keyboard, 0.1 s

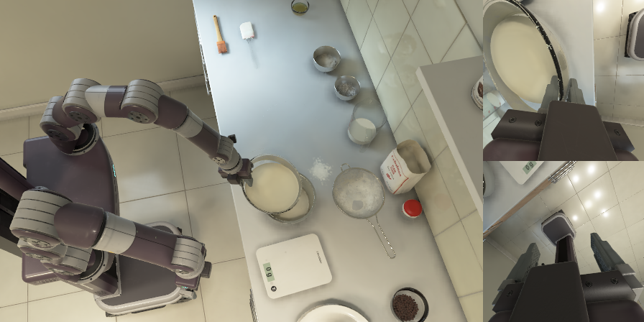R -130 1090 188, 0 100 0, -19 0 -98, 94. L -4 1301 521, 31 95 -6, -94 32 16, 20. Camera 2351, -1 91 42, 100 1 0

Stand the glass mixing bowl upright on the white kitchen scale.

L> d1 f1 l1 x8
